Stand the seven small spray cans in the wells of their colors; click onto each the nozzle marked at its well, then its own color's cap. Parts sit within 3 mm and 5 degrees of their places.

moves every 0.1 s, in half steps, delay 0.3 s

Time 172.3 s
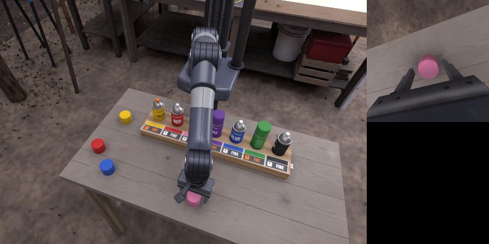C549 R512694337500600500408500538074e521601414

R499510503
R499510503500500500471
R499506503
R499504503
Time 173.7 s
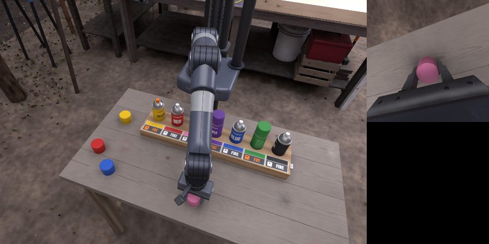C549 R512698338500600500408500538048e521604413

R503442578
R503446587
R505448593
R506448595
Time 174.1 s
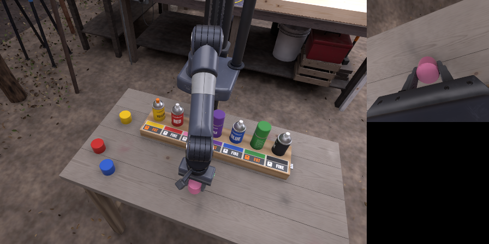C549 R513687347500600499408500538048e521590419

R506448595
R504448595
R505450593
R505450593
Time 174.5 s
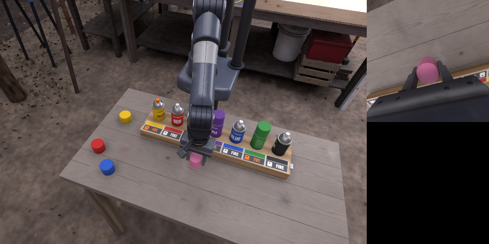C549 R514676367500600499408500538048e522571434

R505450593
R505448593
R506448595
R504454591
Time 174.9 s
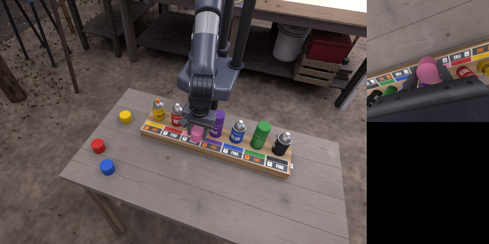C549 R516665388500600499408500538048e524556452

R504470580
R503488568
R501506540
R499516518
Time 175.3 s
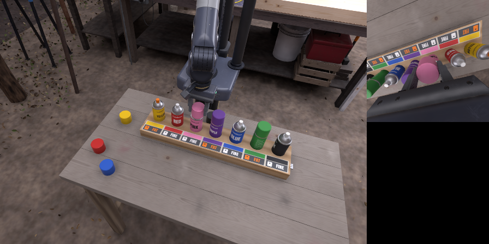C549 R517655408500600499408500538048e526547472

R500514504
hold
hold
R498498501
